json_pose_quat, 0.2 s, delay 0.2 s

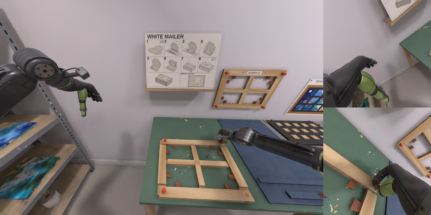R 582 -352 41, 11 -8 -99, 99 0 11, 0, tips 12 42 123, 23 53 125, 6 60 127, -10 43 56, -22 42 51. L 499 332 338, 1 0 -100, -100 0 -1, 96, tips 15 12 123, 21 -106 124, 4 -106 125, -13 -107 122, -28 -104 102. Base. Camera 106 7 590, 84 4 -54, 5 -100 0
{"right": {"position": [0.582, -0.352, 0.041], "rotation": [0.068, 0.706, 0.705, 0.013], "gripper": 0.000, "thumb": [0.012, 0.042, 0.123], "index": [0.023, 0.053, 0.125], "middle": [0.006, 0.060, 0.127], "ring": [-0.010, 0.043, 0.056], "little": [-0.022, 0.042, 0.051]}, "left": {"position": [0.499, 0.332, 0.338], "rotation": [0.004, -0.706, 0.708, -0.005], "gripper": 0.096, "thumb": [0.015, 0.012, 0.123], "index": [0.021, -0.106, 0.124], "middle": [0.004, -0.106, 0.125], "ring": [-0.013, -0.107, 0.122], "little": [-0.028, -0.104, 0.102]}, "base": [0.000, 0.000, 0.000]}

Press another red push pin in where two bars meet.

{"right": {"position": [0.581, -0.354, 0.036], "rotation": [0.060, 0.706, 0.706, 0.005], "thumb": [0.016, 0.054, 0.119], "index": [0.022, 0.049, 0.123], "middle": [0.006, 0.049, 0.122], "ring": [-0.011, 0.043, 0.056]}, "left": {"position": [0.502, 0.331, 0.337], "rotation": [0.004, -0.706, 0.708, -0.004]}}
